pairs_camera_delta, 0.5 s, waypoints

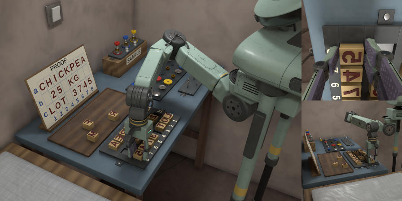R -43 189 1140, -2 82 58, -89 -28 37, 40. Base. Camera 852, 2 -82 -58

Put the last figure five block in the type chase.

position x=+0 y=-15 z=-11
